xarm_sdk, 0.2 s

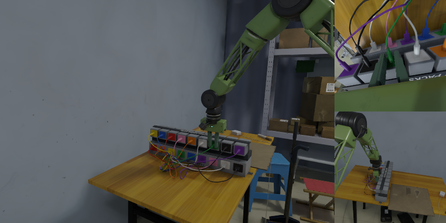R 811 -217 119, 0 -11 -99, 100 0 0, 20. Base. Camera 456 751 472, 53 -83 -18, -84 -54 1
arm.set_servo_cartesian([810.8, -216.5, 118.6, -179.8, 6.1, 90.2])
arm.set_gripper_position(166)
base.move(0.0, 0.0, 0.0)

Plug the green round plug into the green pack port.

arm.set_servo_cartesian([810.8, -212.1, 133.8, -179.9, 5.8, 90.1])
